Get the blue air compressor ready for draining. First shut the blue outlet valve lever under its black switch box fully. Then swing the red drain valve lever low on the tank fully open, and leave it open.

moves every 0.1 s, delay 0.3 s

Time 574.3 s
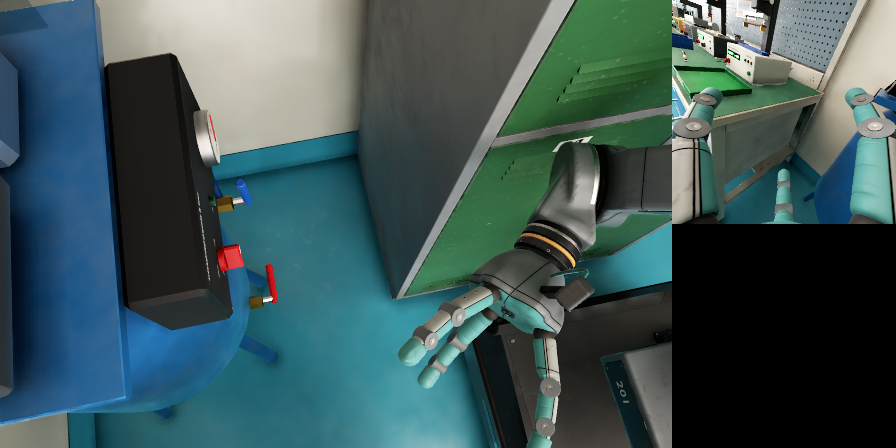C571 R528637257442507419423525558142t500418647i571541647m429541647e604572278

hold
Rt500508503i497498502m503498502
Rt500537510i482492507m517490507
Rt500569507i462482510m536479510
Rt500592489i451476507m547472507
Rt500580476i455477502m542475503
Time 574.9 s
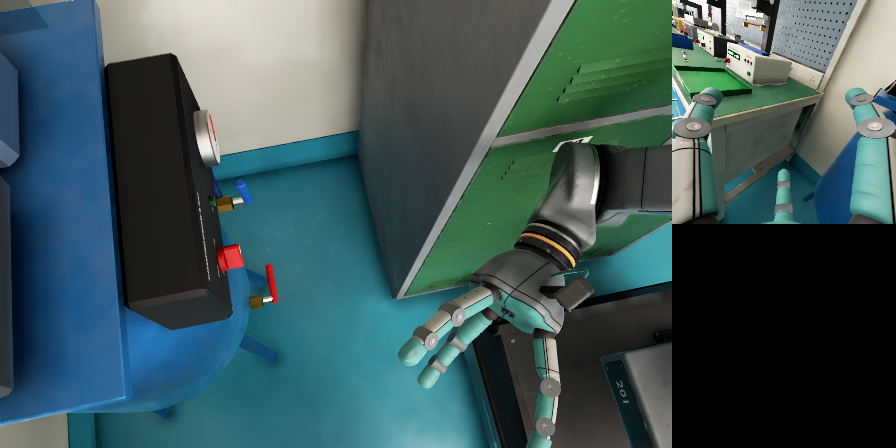C571 R528637257442507419423525558142t500422648i570540647m430540647e604572278

Rt500548478i472485499
Rt500519488i494497500m506496500
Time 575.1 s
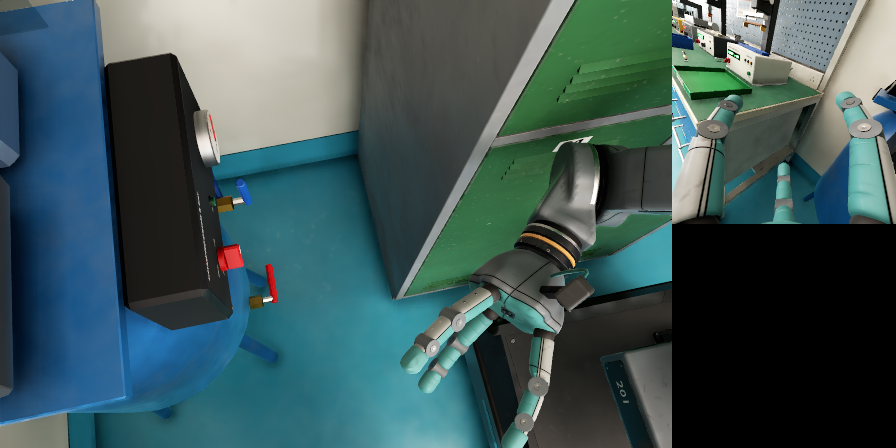C571 R528637257442507419423525558084t500466657i549531655m450529655e604572278

Rt500505496i498499499m503498498
Rt500494503i495496492m509495491
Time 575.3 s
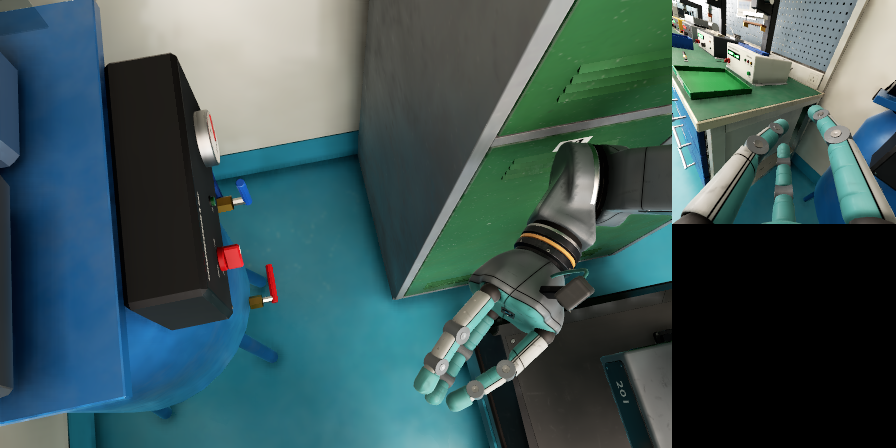C571 R528637257442507419423525558035t500510646i526519657m471516657e604572278

Rt500480511i495494473m507497474
Rt500473513i499495459m501500458
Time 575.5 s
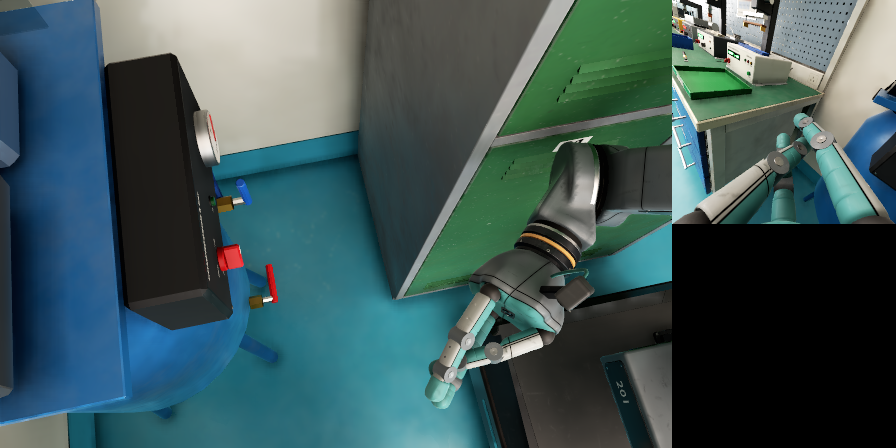C571 R528637257442507419423525558033t500529634i517514656m481510656e604572278

Rt500477510i506500463m496503464
Rt500482508i504504474m496505477
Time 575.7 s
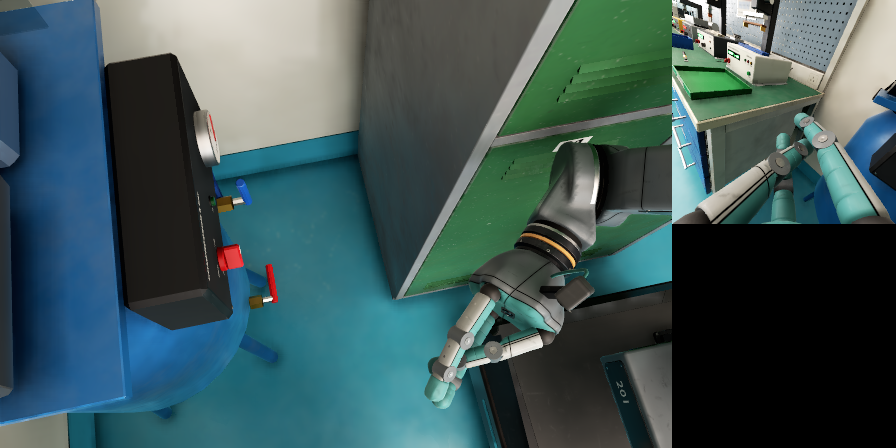C571 R528637257442507419423525558022t500527635i512511652m487507652e604572278

Rt500490504i503503491m498503491
Ri503502497m496502497
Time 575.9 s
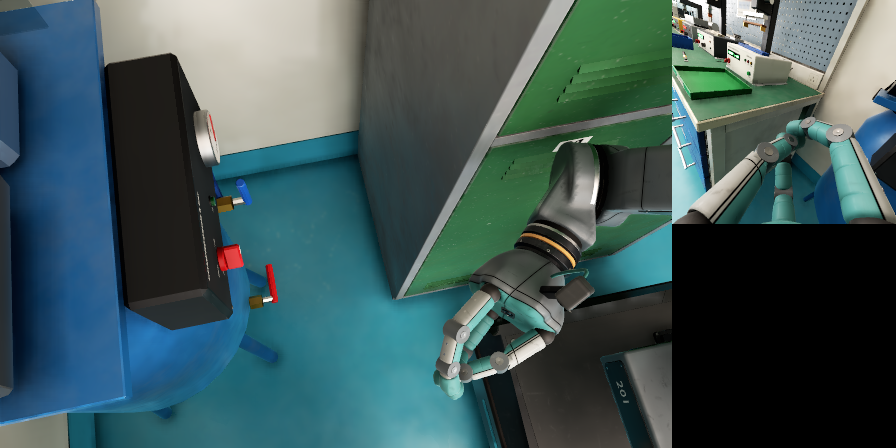C571 R528637257442507419423525558015t500516639i514505628m486505628e604572278

Ri502501498m498501497
R499500498505499501500m499501497
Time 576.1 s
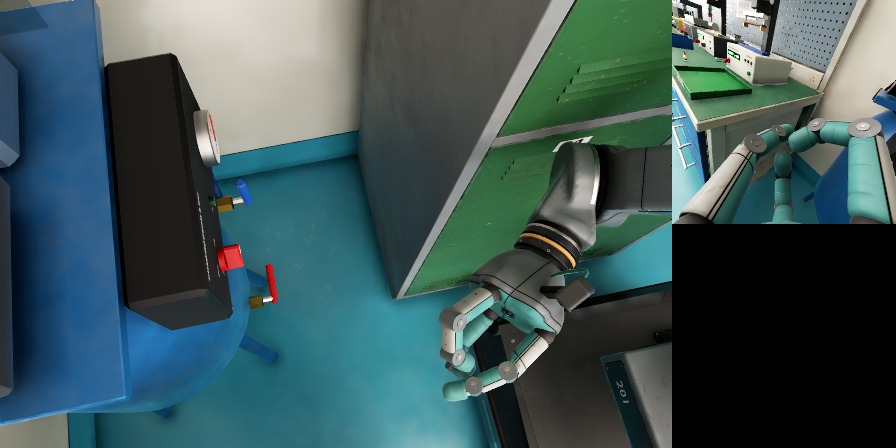C571 R528637257442507419423525558007t500502646i515508611m486508613e604572278

R496501495512496502500
R494502493519494503500
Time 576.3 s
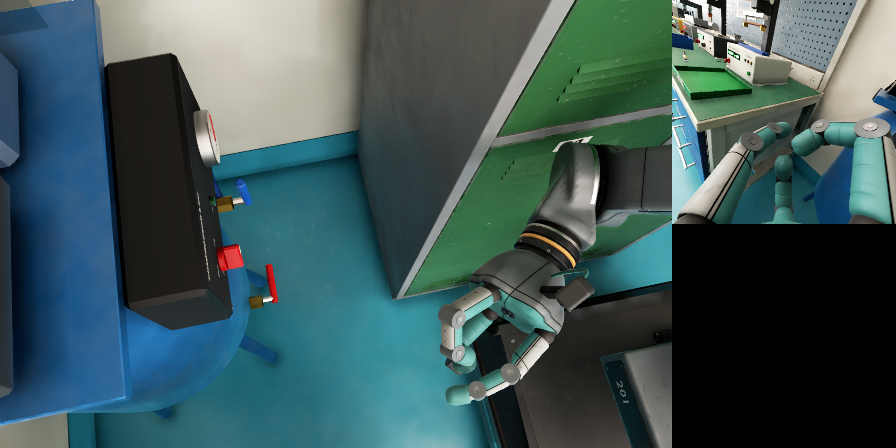C571 R528637257442507419423525558009t500500647i516509610m484509611e604572278

R493503492523493504500
R492504493524493505500
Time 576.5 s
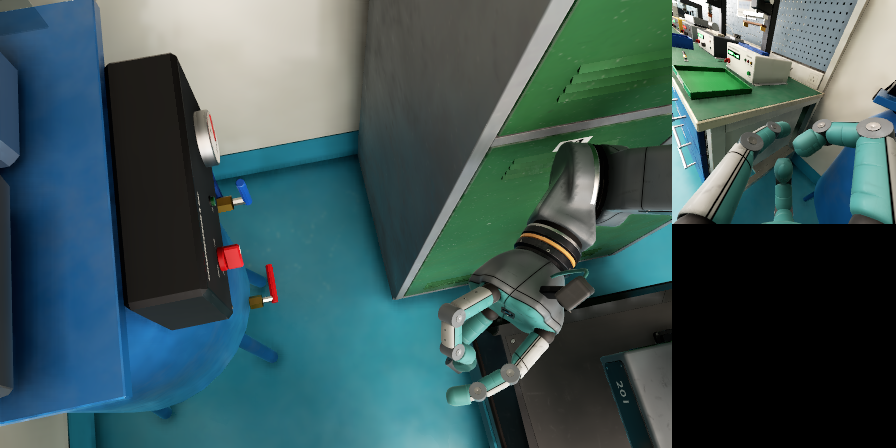C571 R528637257442508419422523558010t500500647i517510609m484509609e605571277

R492504493525494505500
R491505494525494505500
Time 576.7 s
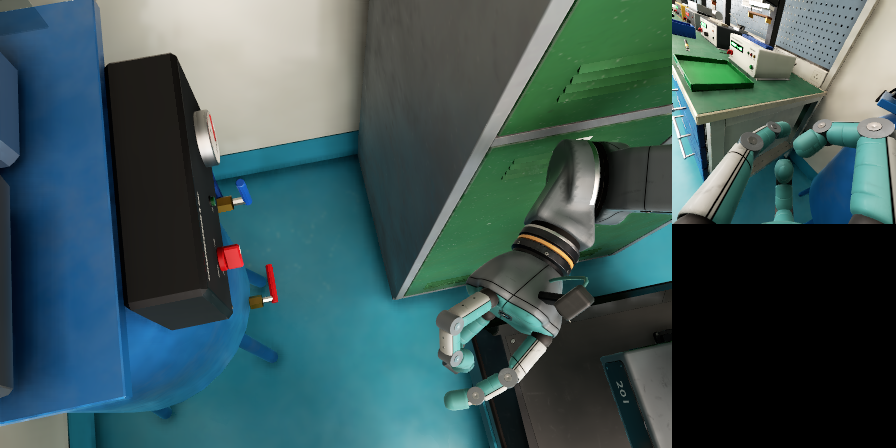C571 R527638256444514418420518558010t500500647i517510608m484509609e605571276

R491505495525495505500
R490505496525495505500
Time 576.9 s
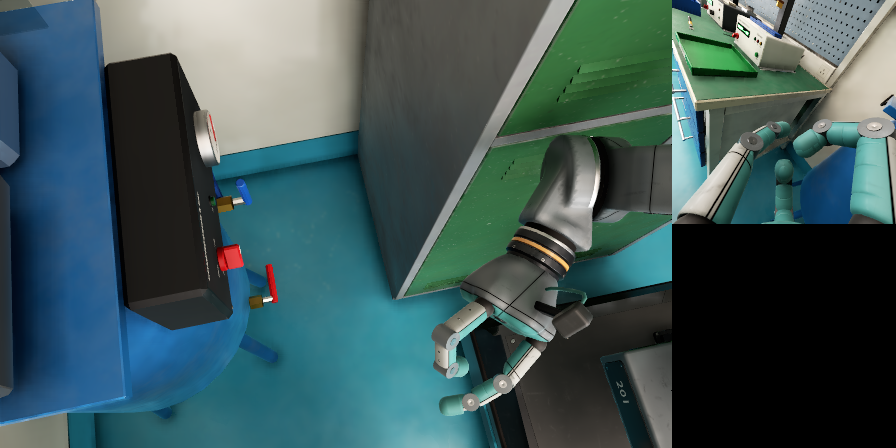C571 R526639254447526419417506556010t500500647i517510608m484509609e607569273

R490506497526495505500
R489507499526496505500
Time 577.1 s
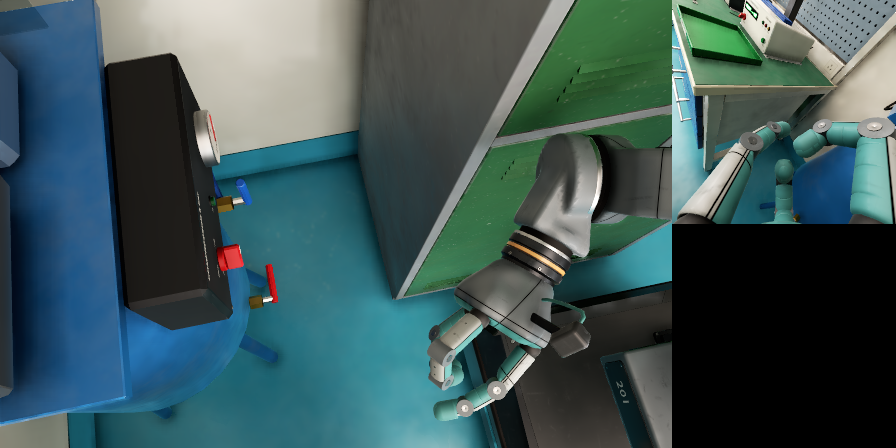C571 R525640253449535421415496553010t500500647i517510608m484509609e609568270

R488508500526496505500
R487508502526497505500
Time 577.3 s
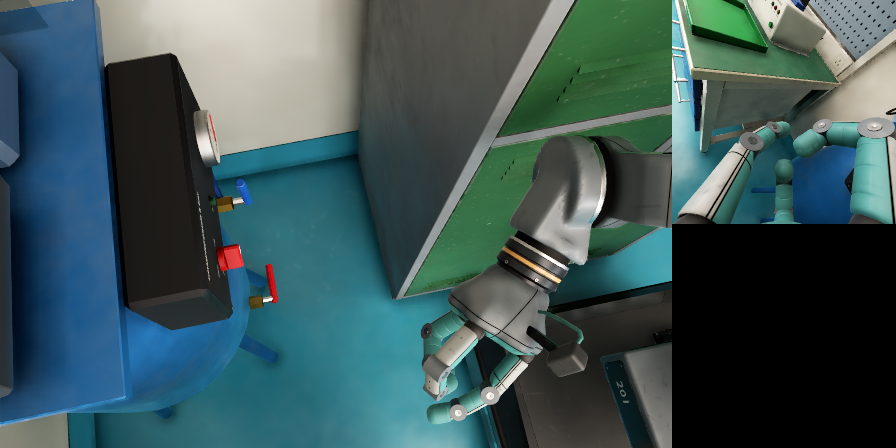C571 R523642253450544425414486549010t500500647i517510608m484509609e610568268

R487509504526498505500
R486510506526498505500
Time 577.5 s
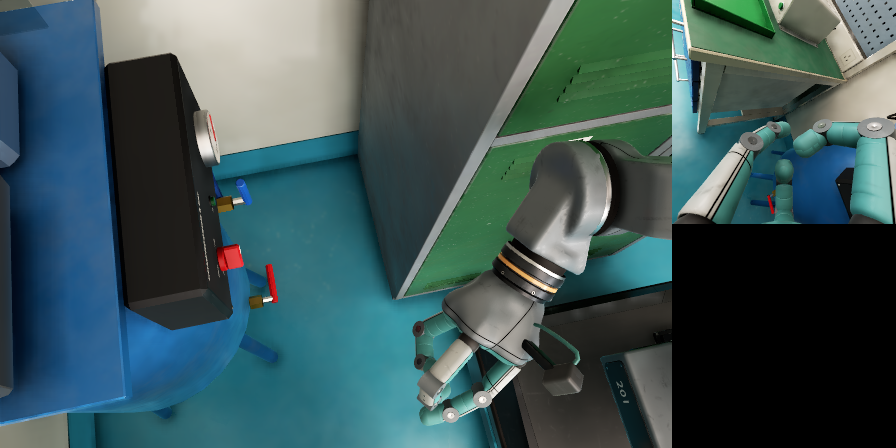C571 R522643253451551430413480546010t500500647i517510608m484509609e611567267

R486511508525499506500
R485512510525499506500
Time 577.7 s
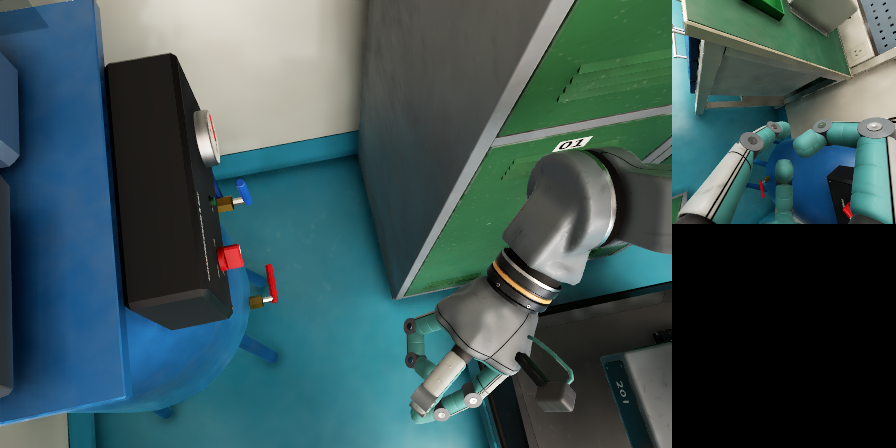C571 R519645253450561438413469539010t500500647i517510608m484509609e612566264

R484513513525500506500
R483514516526500506500
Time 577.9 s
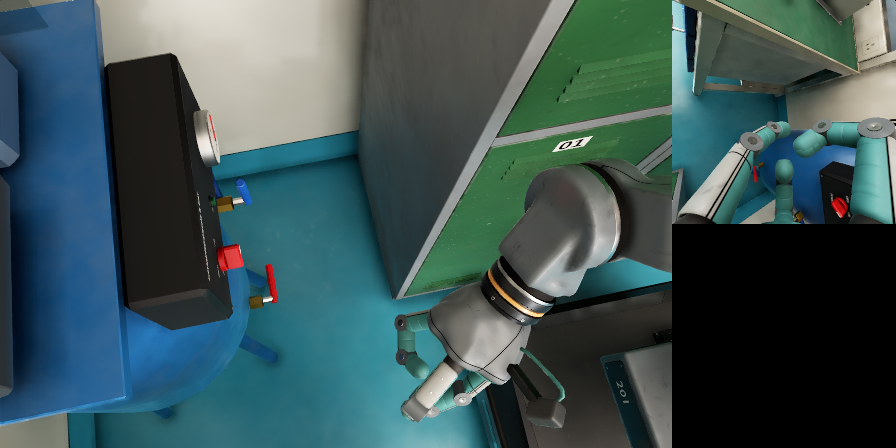C571 R517647255449568447414461533010t500500647i517510608m484509609e613566262

R481516519526500506500
R480517522526501506500
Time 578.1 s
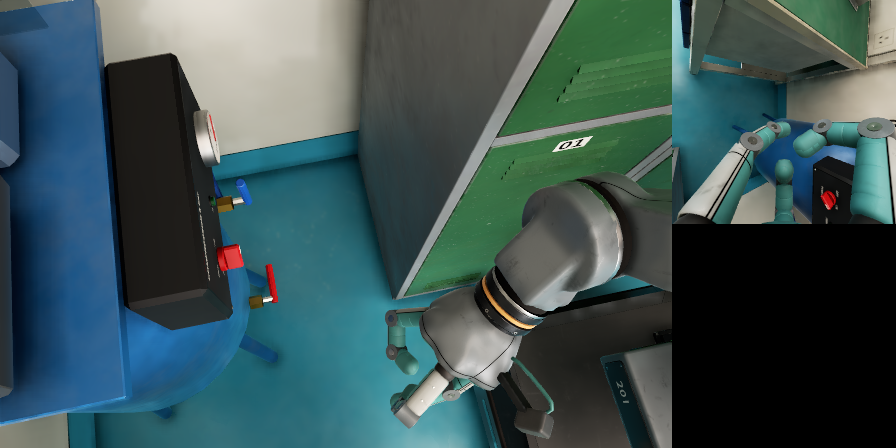C571 R515649256447573456415454527010t500500647i517510608m484509609e613566261

R479518526526502506500
R479519530526502507500
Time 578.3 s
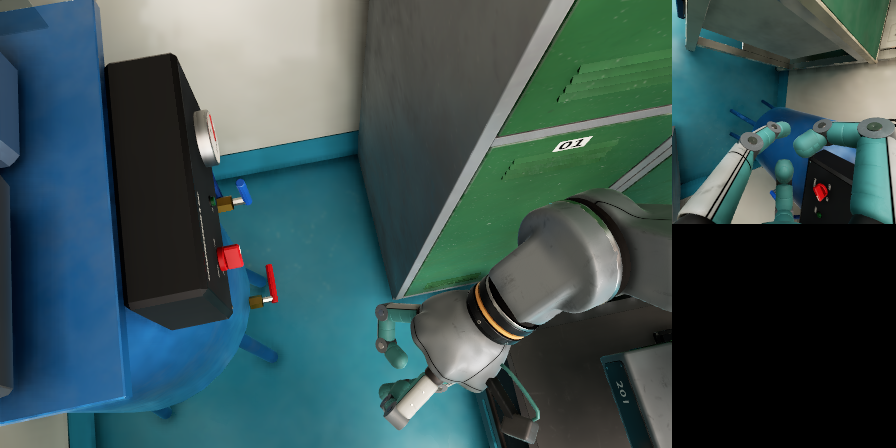C571 R512652259445576467417448520010t500500647i517510608m484509609e612566260

R478521534525502507500
R476523539525503507500
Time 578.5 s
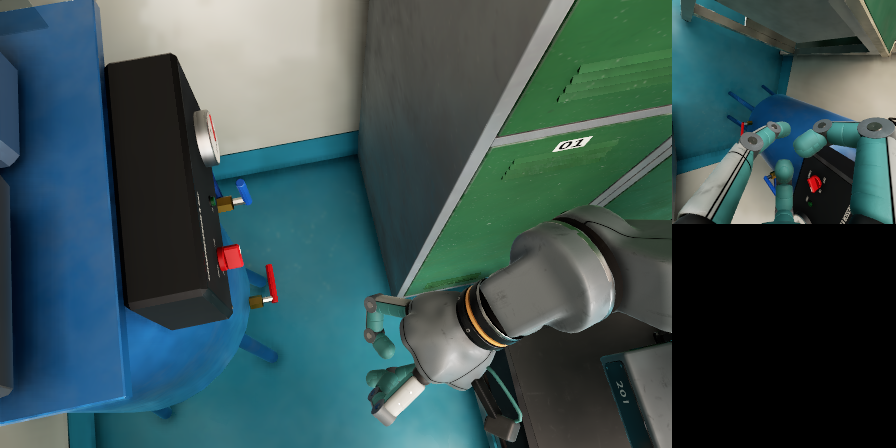C571 R509655263442579478418443512010t500500647i517510608m484509609e610567259

R474524544525503507500
R473526549525504508500
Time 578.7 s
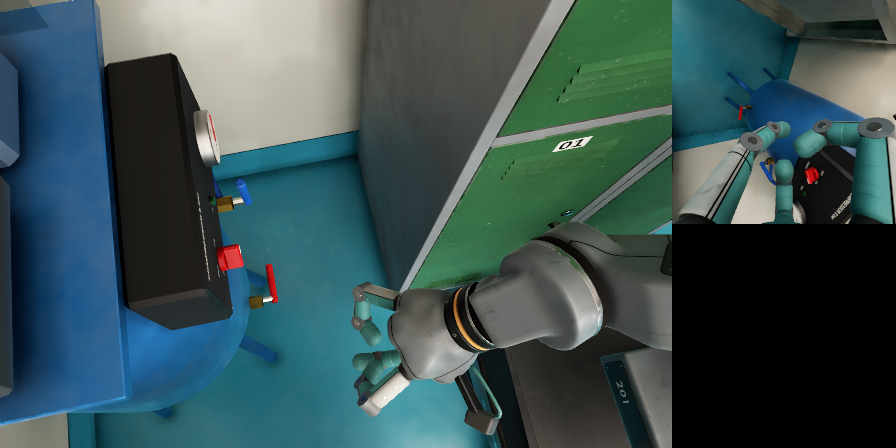C571 R505658268439579490421439505010t500500647i517510608m484509609e607568259

R472527554525503508500
R473527556524503508500
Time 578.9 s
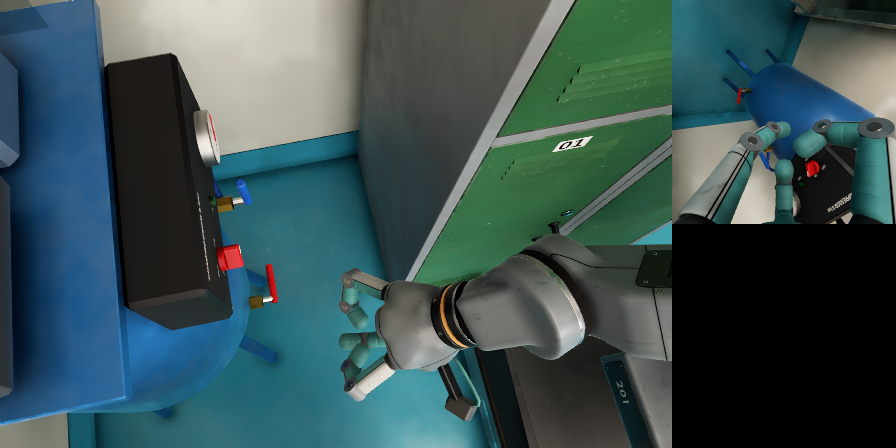C571 R501661275436577501423436498010t500500647i517510608m484509609e603569260

R474527556522503508500
R476525553519503508500
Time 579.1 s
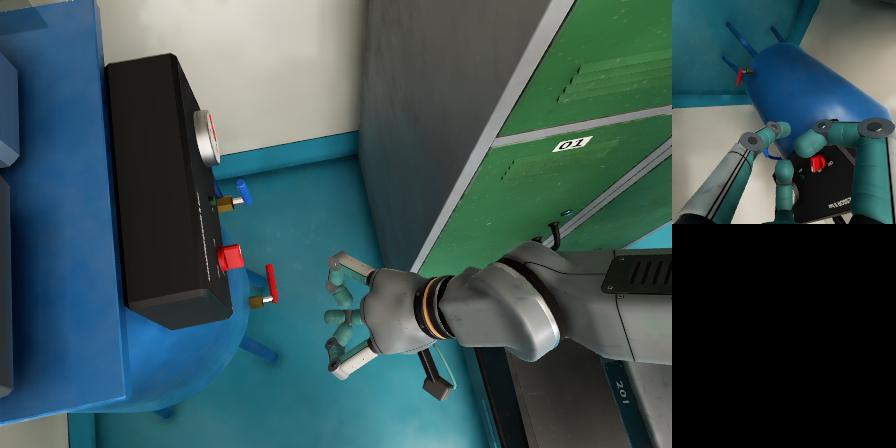C571 R498664281434575510425435492010t500500647i517510608m484509609e600570261

R479523549517503508500
R481520545515502507500
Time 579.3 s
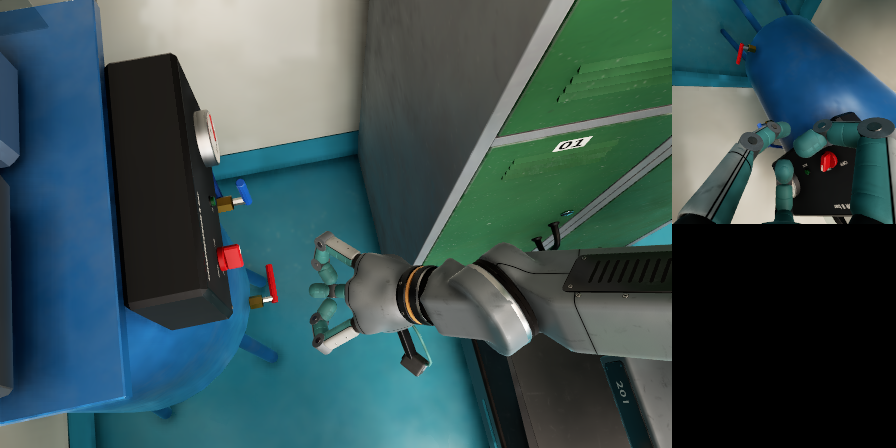C571 R492670292431568523428433482010t500500647i517510608m484509609e591575264

R483517541513502506500
R488513532509501504500
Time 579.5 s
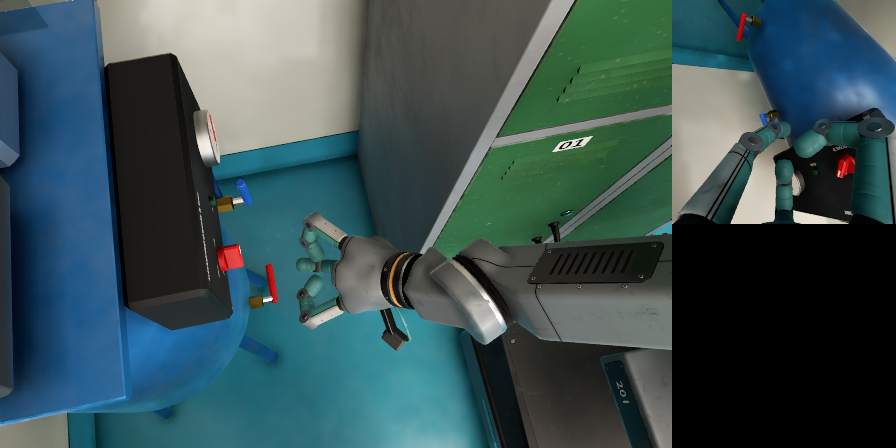C571 R488673301428563530431432476010t500500647i517510608m484509609e585579268

R493508519505501503500
hold
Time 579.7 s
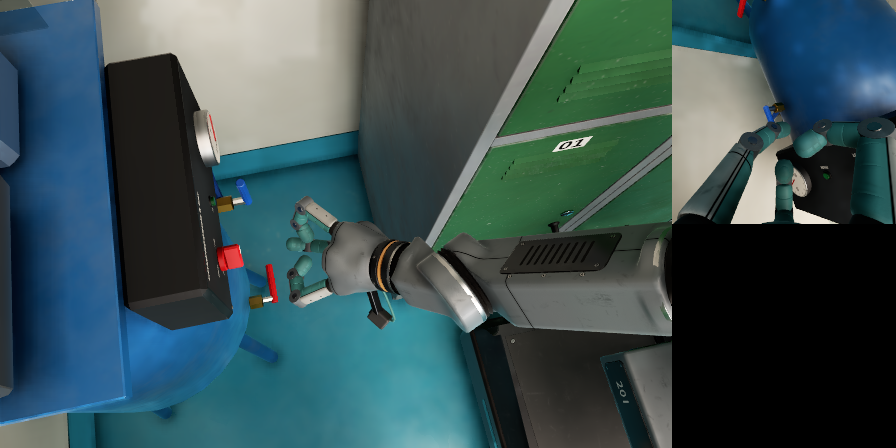C571 R484676308426557536433431471010t500500647i517510608m484509609e580583271

hold
hold
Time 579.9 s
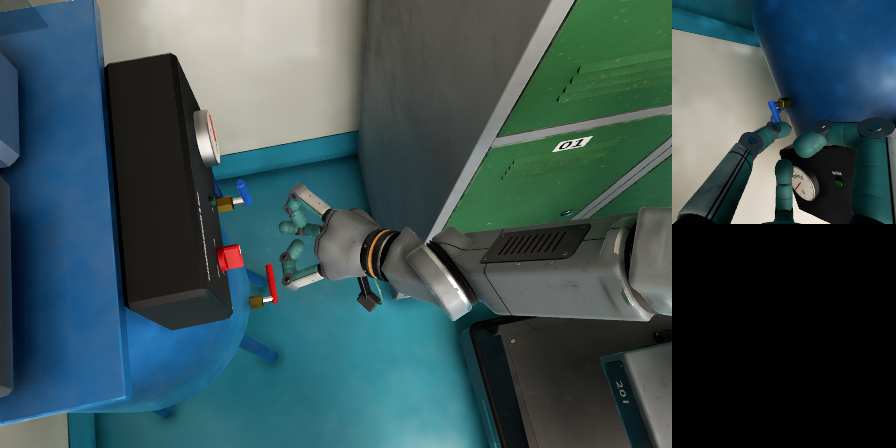C571 R482679313425554539434432468010t500500647i517510608m484509609e578586273

hold
R499499501
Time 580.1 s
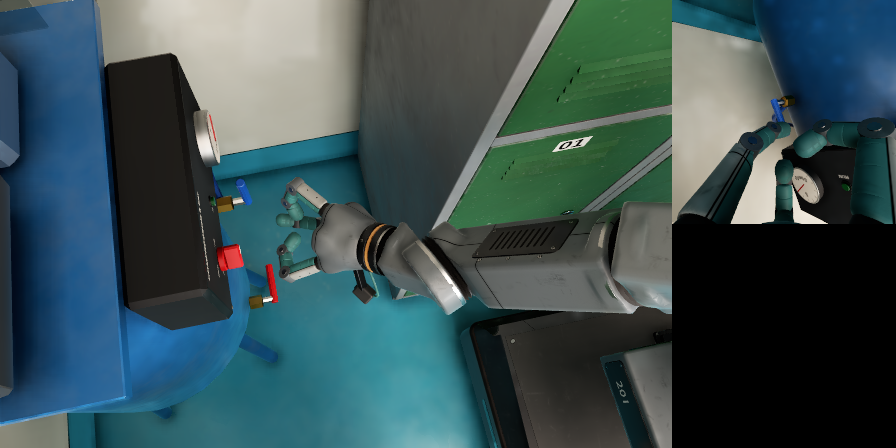C571 R482679314425553540435431468010t500500647i517510608m484509609e577586273

R492499507
R483499514
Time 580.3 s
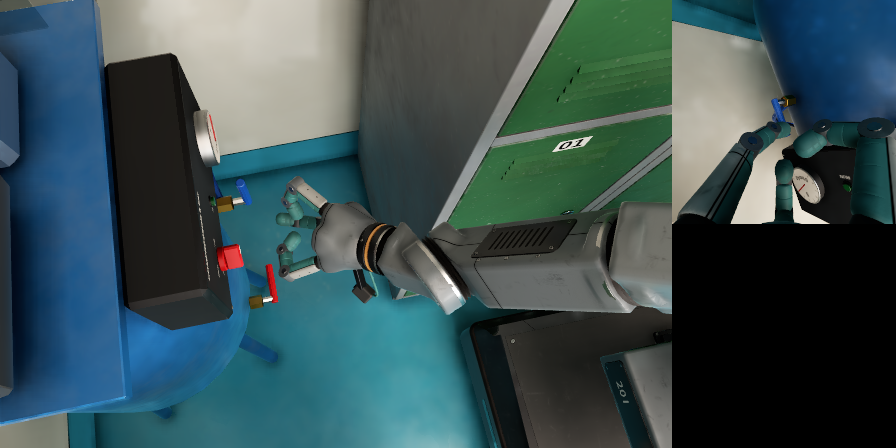C571 R482679314425552540435431468010t500500647i517510608m484509609e577586273

R476499520500499500500
R473499521
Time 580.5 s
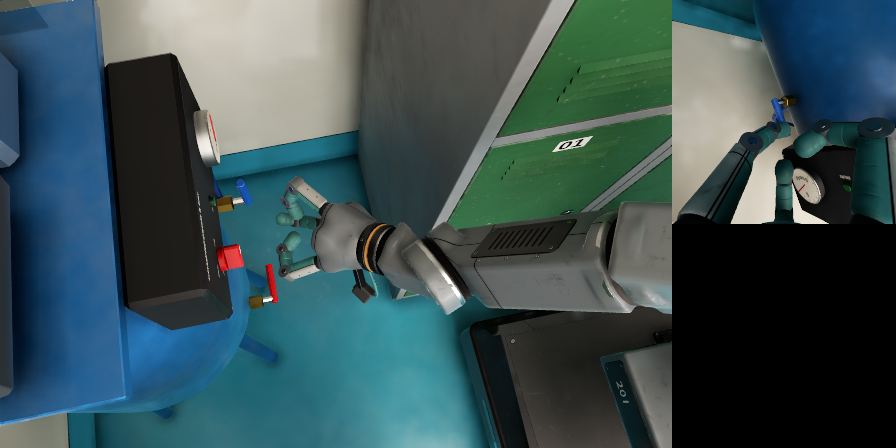C571 R481679315425552540435431468010t500500647i517510608m484509609e577586273

R472500514
R473499506
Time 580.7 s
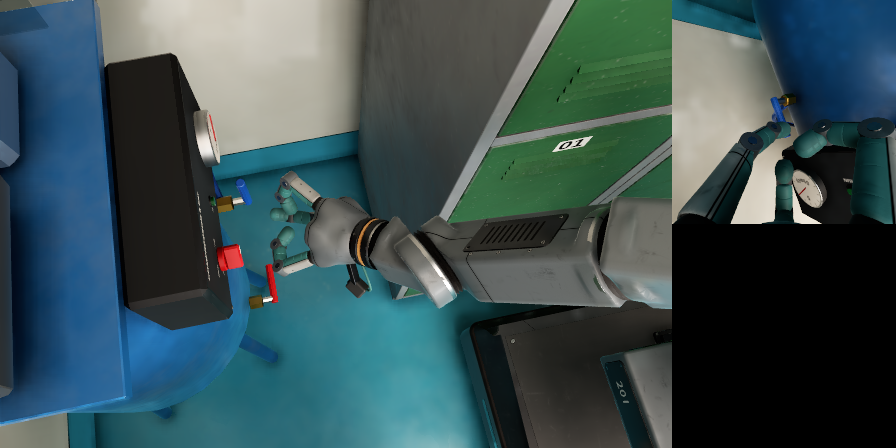C571 R478679318425552540435431468010t500500647i517510608m484509609e575588275

R478499501
R484498501
